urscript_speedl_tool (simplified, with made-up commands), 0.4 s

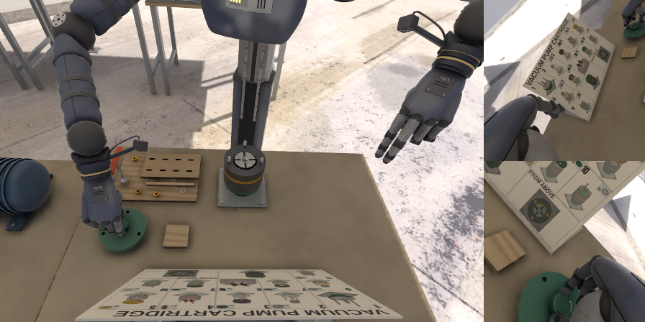R -255 598 307, 0 100 0, 29 0 -96, 13, tips 15 27 124, 16 66 125, 6 44 65, -10 41 58, -21 40 53. L 322 341 377, 0 100 0, 62 0 78, 96, tips 15 12 123, 23 -105 125, 7 -106 126, -10 -40 66, -21 -39 60. Base. Camera 1490, 5 75 66, 100 -6 0

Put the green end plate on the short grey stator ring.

right: speedl(in_tool([0.018, -0.003, -0.117, 0.00, 0.00, -0.01]), a=5)
right: rq_move(255)
right: set_thumb([0.000, 0.000, 0.000])
right: set_index([0.000, 0.000, 0.000])
right: set_middle([0.000, 0.003, -0.005])
right: set_ring([-0.001, 0.002, -0.003])
right: set_little([0.000, 0.001, -0.003])
left: speedl(in_tool([0.000, 0.000, 0.000, 0.00, 0.00, 0.00]), a=5)
left: rq_move(0)
left: set_thumb([0.000, 0.000, 0.000])
left: set_index([0.000, 0.000, 0.000])
left: set_middle([0.000, 0.000, 0.000])
left: set_ring([0.000, 0.000, 0.000])
left: set_little([0.000, 0.000, 0.000])
set_base([0.000, 0.000, 0.000])
